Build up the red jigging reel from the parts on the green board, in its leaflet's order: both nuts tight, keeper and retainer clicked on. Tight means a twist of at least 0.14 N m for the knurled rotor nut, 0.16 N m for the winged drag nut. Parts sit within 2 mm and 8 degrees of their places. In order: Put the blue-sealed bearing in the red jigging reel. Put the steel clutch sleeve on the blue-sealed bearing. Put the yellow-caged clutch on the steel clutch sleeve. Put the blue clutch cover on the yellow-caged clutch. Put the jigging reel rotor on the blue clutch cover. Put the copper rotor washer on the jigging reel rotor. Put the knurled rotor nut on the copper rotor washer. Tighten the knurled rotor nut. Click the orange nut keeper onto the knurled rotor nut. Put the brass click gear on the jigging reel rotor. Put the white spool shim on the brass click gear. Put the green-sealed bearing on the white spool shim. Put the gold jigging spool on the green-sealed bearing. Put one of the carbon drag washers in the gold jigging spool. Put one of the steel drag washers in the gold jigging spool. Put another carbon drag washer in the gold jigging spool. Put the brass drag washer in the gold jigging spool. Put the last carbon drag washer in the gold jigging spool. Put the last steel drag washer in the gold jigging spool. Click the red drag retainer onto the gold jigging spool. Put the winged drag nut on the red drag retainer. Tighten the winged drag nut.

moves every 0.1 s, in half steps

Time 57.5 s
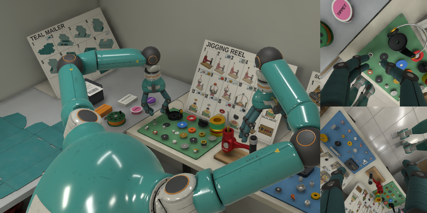C531 R564721576500600500403500476126t500425646i512574647m488574647e576685507 L475768694500600500600500505023t500524645i512484646m488484646e406703667

L489528511t500495499i500502499m500502499
Lt500493498i500504499m500504499
Lt500501500i500499500m500499500
Lt500499500i500500501m500500501
Lt500500501i500496501m500496501
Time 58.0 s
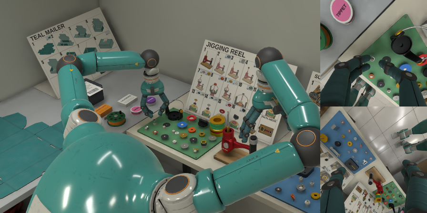C531 R564721576500600500403500476126t500425646i512574647m488574647e576685507 L474770694500600500600500505019t500520645i512483646m488483646e406703667

Lt500499500i500499500m500499500
Lt500499501i500498500m500498500
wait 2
L499518498
L500534496
L501536497
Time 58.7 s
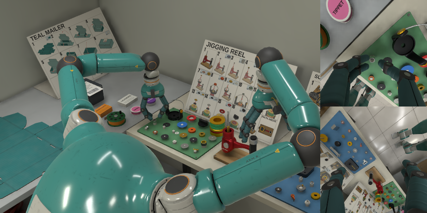C531 R564721576500600500403500476126t500425646i512574647m488574647e576685507 L474774694500600500600500505020t500519645i512482646m488482646e406704667

L500526500
L499514498
L499504498
hold
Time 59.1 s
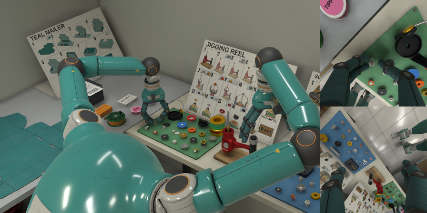C531 R564721576500600500403500476126t500425646i512574647m488574647e576685507 L474778694500600500600500505020t500519645i512482646m488482646e406706667

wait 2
Lt500496500i500504500m500504500
Lt500495500
Lt500495500i500505500m500504500
Lt500495500i500505500m500505500
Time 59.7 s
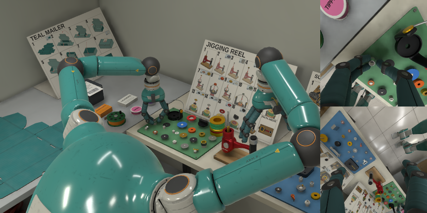C531 R564721576500600500403500476126t500425646i512574647m488574647e576685507 L474778694500600500600500505010t500514645i512486646m488486646e406705667

Lt500495500i500505500
Lt500495500i500505500m500505500
Lt500499500i500501500m500501500
Lt500496498i500502499m500503499
Lt500493496i500505497m500505497
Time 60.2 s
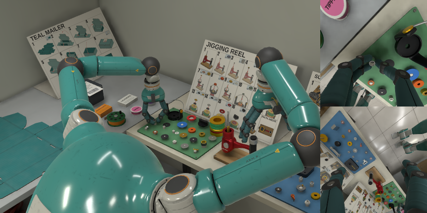C531 R564721576500600500403500476126t500425646i512574647m488574647e576685507 L474778694500600500600500505005t500511646i512489647m488489647e406705667

Lt500491496i500506497m500506497
hold
Li500505498m500507498
hold
